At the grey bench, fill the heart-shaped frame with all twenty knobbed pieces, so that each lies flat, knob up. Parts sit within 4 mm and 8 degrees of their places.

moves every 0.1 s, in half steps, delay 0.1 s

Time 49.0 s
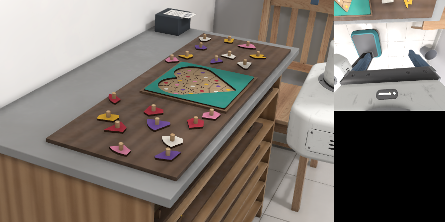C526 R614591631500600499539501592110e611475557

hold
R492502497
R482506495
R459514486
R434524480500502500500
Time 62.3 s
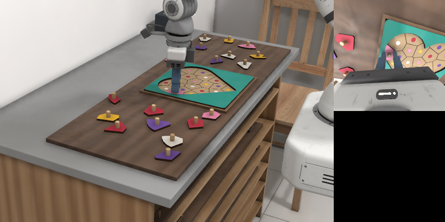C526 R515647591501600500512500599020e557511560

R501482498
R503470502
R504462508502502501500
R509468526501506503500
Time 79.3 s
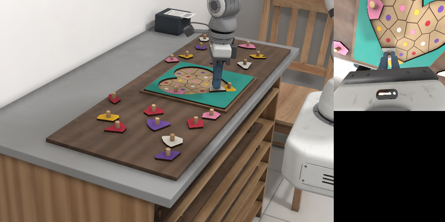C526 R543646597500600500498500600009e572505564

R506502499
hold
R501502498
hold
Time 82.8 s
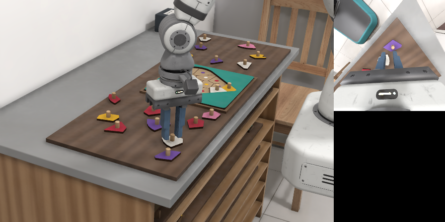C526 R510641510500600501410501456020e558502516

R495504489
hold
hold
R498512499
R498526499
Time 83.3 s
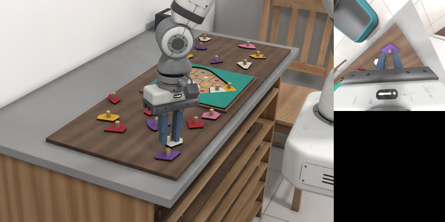C526 R509642508501600500412501452020e557503514

R498536499
R500534500500500500489
R500522500
R500510500
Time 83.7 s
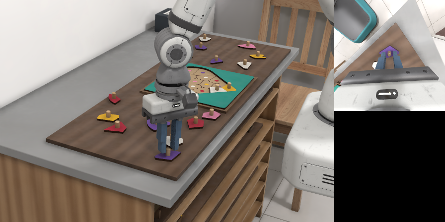C526 R509648508501600500412501452020e552506513

R500502500
R500500500500500500497
hold
hold
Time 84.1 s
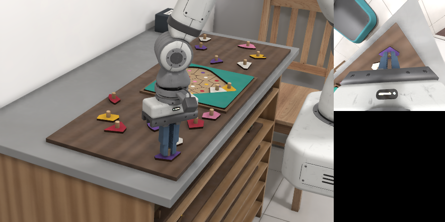C526 R509649508501600500412501452009e551507513

R502490501
R502476501
R502460504500502500500
R503452509500508500500
R510460528500524500500
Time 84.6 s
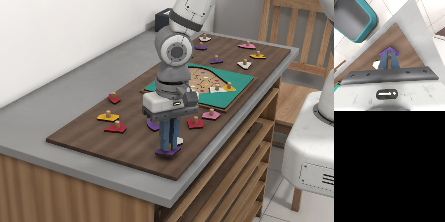C526 R509645508500600500412501452009e554504514

R520476550500544500500
R529490578500568500500
R536496600500586500500
R542500616500598500500
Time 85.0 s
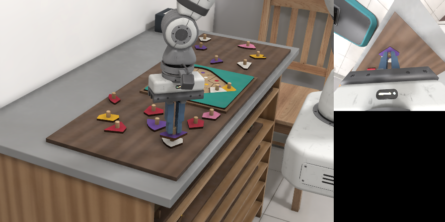C526 R512639517500600500402500478009e560500519

R543500621500604500500
R544500624500608500500
R547500624501608498500
R546500625501608498500
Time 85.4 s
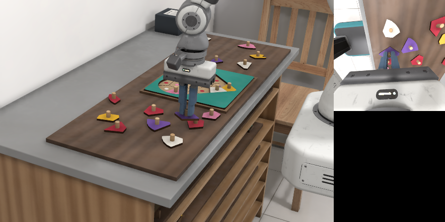C526 R521639540500600499412500547009e565498531

R546500625501608498500
R546500625503608499500
R547500624503608499500
R546498625503608499500
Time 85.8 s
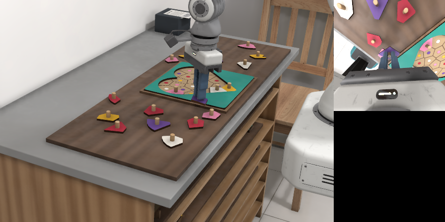C526 R530639565500600499467501594009e569498543

R546498625500608500500
R545500622500604500500
R542500616501600498500
R535504598501584498500
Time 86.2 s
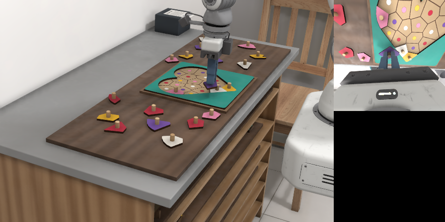C526 R539639589500600499539501592009e574500556

R527510578503566499500
R517522550503542499500
R509528526501522498500
R503526509500508500500
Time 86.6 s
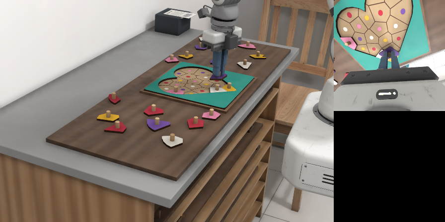C526 R545640604500600500576500565009e576503565

R501518503
R500510500
hold
hold
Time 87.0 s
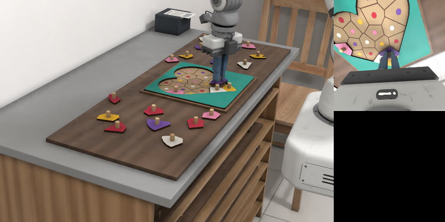C526 R545645606500600500580500560009e574506568

hold
hold
R500502500
R500506500
R500508500
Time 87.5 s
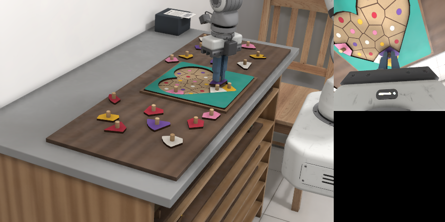C526 R545645606500600500580500561009e574506568

R501508498
R504504498
R505502496
R504502498
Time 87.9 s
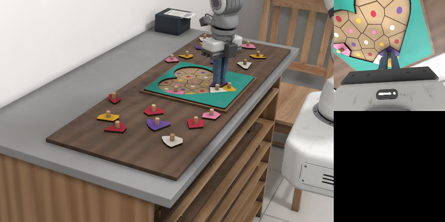C526 R546647606500600500580500561009e573507569

hold
R500502500
R500502500
hold
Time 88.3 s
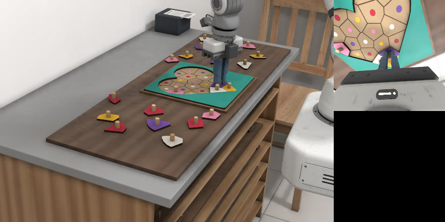C526 R546647606500600500580500561009e573507569

hold
hold
R500500500500500500511
hold
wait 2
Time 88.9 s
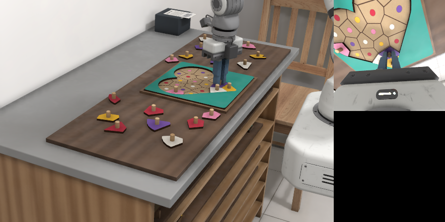C526 R546647606500600500580500561017e573507569

hold
hold
R501494498
R501482498
R499470497500498500500
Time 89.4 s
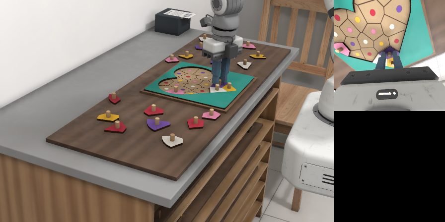C526 R546647606500600500580500561020e573507569

R495462494500494500500
R481466482500484500500
R465480466500470500500
R448494445500454500500
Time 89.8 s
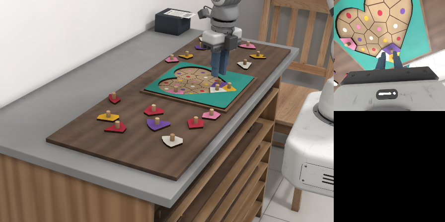C526 R544640603500600500575500566020e576503564

R430500428500438500500
R419498416500428500500
R413500412500424500500
R411500411500422500500
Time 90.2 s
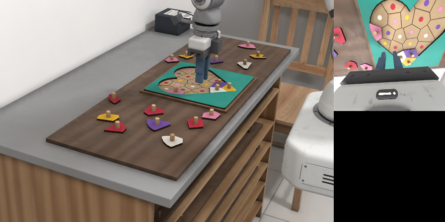C526 R532640591501600500546499589020e570503557

R409500409500422500500
R410500408498422499500
R410500408497422501500
R412500409497422501500
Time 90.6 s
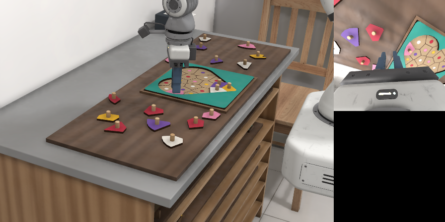C526 R512640571501600501487500599020e560504548

R412500409499422502500
R412500409499422502500
R409500409499422502500
R416502417500428500500
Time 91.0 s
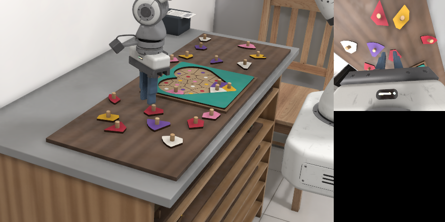C526 R494640553501600500438500578020e551508539

R428504427500438500500
R448506445499452502500
R464508464499468502500
R480506479499482502500
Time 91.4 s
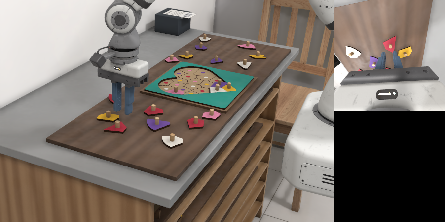C526 R481641540501600500412500548020e544513531

hold
R498500499
hold
hold
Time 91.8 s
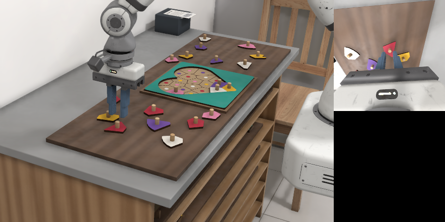C526 R479642538500600500410500543020e542514530

R498512499
R498524499
R497534501
R499534502500500500489
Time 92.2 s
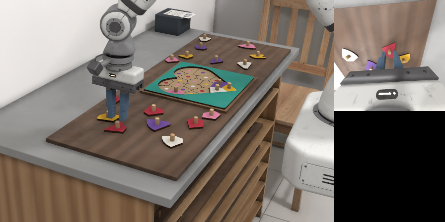C526 R479645538500600500410500543020e540515530

R500524500
hold
R501502498
R500502500500500500497
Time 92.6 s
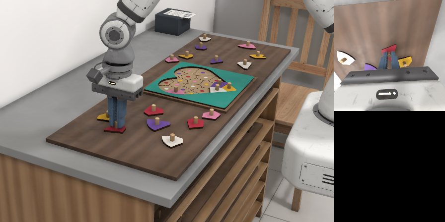C526 R479649538500600500410500543010e538518530

hold
hold
R502490501
R502478501
R503460502500502500500
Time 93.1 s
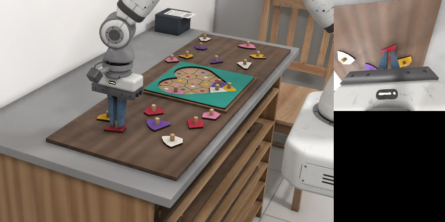C526 R479648538500600500410500543009e538518530

R507452507500506500500
R519458522500518500500
R534474540500530500500
R552490562500546500500
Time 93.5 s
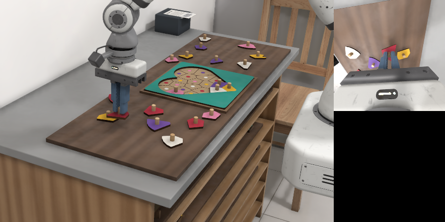C526 R481640541500600500413500550009e543513531

R567496579500558500500
R578500592501568498500
R582500597501572498500
R582500599500574500500
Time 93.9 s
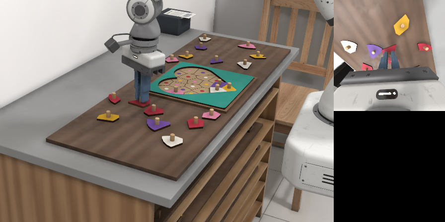C526 R495639557500600500441500581009e550508538

R582498599500574500500
R582498599500574500500
R582500597501572498500
R584500598501572498500
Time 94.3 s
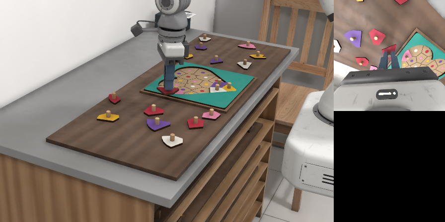C526 R511639576500600500488500599009e559505548

R582498599501572498500
R582498599500574500500
R582500597500574500500
R580500595501572498500
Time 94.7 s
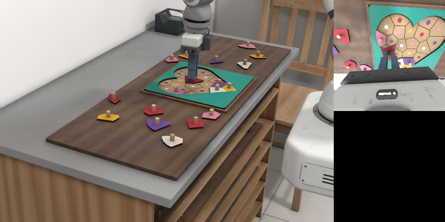C526 R528639596500600499538501592009e567504558

R576500590501566498500
R564504577501556498500
R549510560503544499500
R530520537503528499500
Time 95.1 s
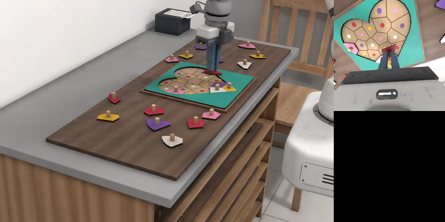C526 R542639612500600499574500568009e575505567

R517528521500514500500
R507526507500506500500
R501520503
hold
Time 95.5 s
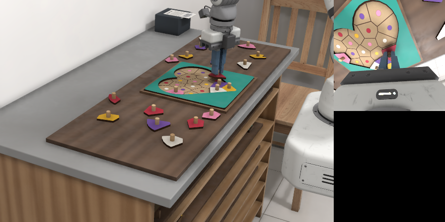C526 R545644616500600500580500560009e575508572

hold
hold
hold
R500502500
R500504500500498500500
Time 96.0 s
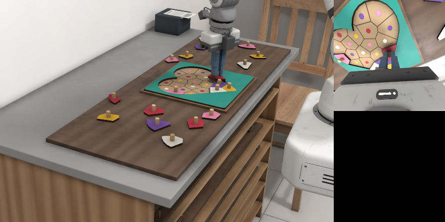C526 R545645616500600500580500560009e574509573

R500508500
R500508500
R501508498
R503504499
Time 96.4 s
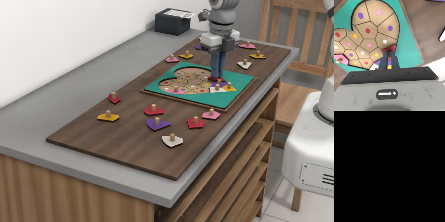C526 R545646616500600500580500560009e574509573

R504502501
hold
R502502501
R500504500
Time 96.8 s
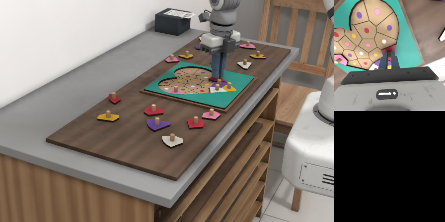C526 R546647616500600500580500560009e574510574

hold
hold
R500500500500500500511
hold
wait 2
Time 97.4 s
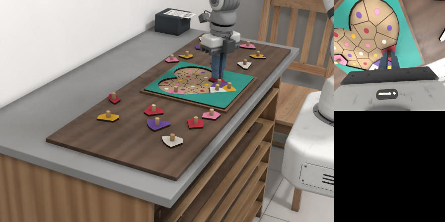C526 R546647616500600500580500560011e574510574

hold
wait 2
R500488500
R500476500
R501464506
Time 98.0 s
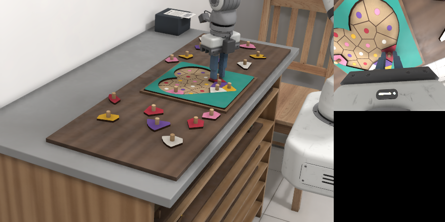C526 R546647616500600500580500560020e574510574

R503462514
R502472536
R504486558
R506498584
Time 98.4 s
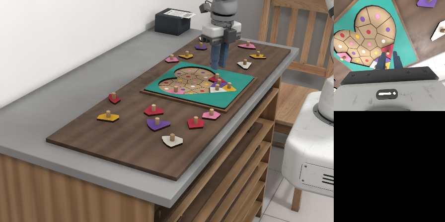C526 R546640619500600500580500561020e577507572

R508500602
R509500615500498500500
R510500618
R509502605
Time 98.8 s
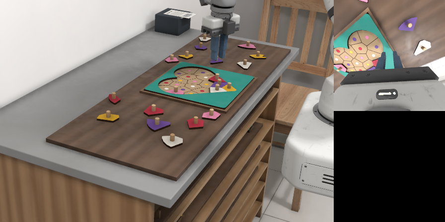C526 R547640639500600500579500561020e577514581

R507506587
R503508560
R501508537
R503504517
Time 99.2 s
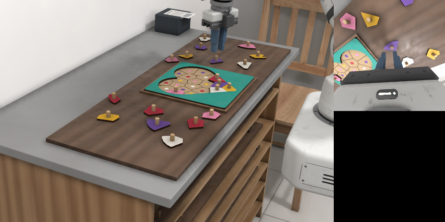C526 R549641656500600499579500561020e578522591

R503502507
hold
R498500499
hold
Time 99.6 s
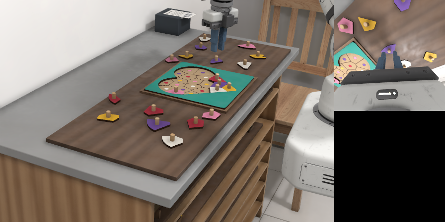C526 R549642659500600500579500561020e578524592

hold
R499512502
R501524503
R501534503
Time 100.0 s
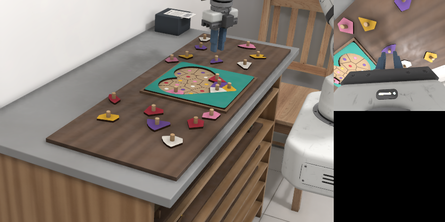C526 R549642659500600500579500561020e578524592

R502534501500500500489
R500524500
R500512500
hold
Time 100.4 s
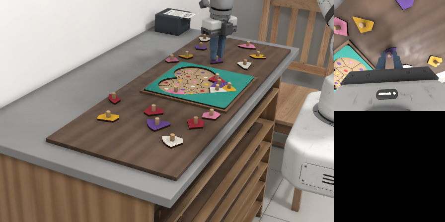C526 R549649659500600500579500561016e577527595

R500500500500500500497
hold
hold
R500490500
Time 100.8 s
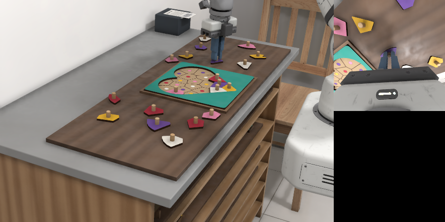C526 R549649659500600500579500561009e577528595

R498476499
R498458496
R492450490500498500500
R478458475500494500500
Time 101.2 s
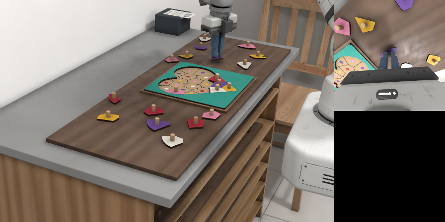C526 R549645659500600500579500561009e577525594

R460474456500488500500
R437490433500484500500
R419496416500480500500
R410500405498478499500
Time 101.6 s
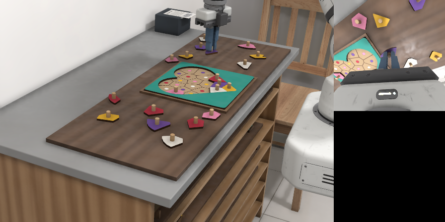C526 R541639651500600500575500567009e575520587

R410500405500478500500
R422504418500480500500
R442510436500484500500
R464522461
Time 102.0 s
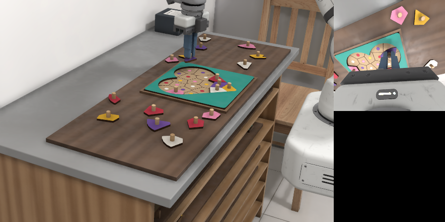C526 R524639633501600501564499577009e566517578

R480528479499496502500
R493526493
R498518499
R500510500
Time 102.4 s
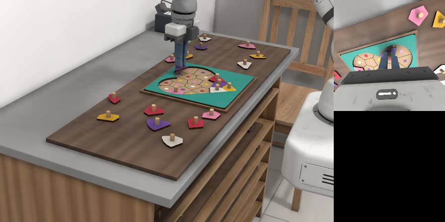C526 R519644627500600500560500580009e562519577

hold
hold
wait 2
R500504500500502500500
R500506500
